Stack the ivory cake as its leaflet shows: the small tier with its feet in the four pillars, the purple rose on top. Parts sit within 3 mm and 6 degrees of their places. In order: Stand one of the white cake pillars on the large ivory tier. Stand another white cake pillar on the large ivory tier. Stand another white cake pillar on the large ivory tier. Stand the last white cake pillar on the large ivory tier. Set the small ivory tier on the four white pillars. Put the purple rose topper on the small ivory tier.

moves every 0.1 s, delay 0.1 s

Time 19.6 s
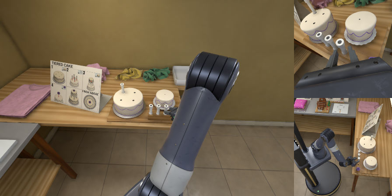C541 R529648391451557566580500560034e535540318

R491509511
R494507508
R497504504
hold
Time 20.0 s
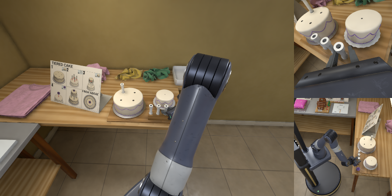C541 R526652396451557566580500560034e535543323

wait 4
R499499500
hold
hold
hold
R500500500500500500475
hold
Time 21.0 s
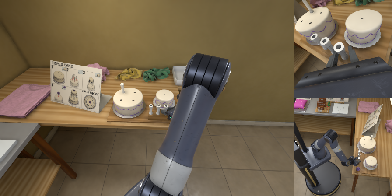C541 R526652396451557566580500560034e535543324

hold
hold
hold
hold
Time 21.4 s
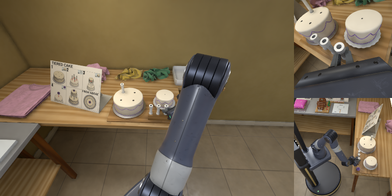C541 R526652396451557566580500560015e535544324

R499496499500500500493
R499489499
R499478499
R500467500
R498460501
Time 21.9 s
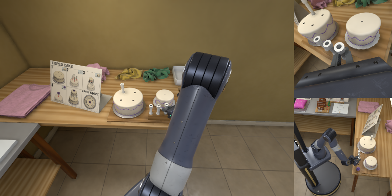C541 R526647396451557566580500560015e532541321

R493457504
R483463512
R470474522
R460485529
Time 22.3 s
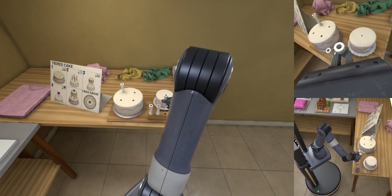C541 R522630399451557566580500560015e524534310

R457489531
R457490531
R457490531
R457490531
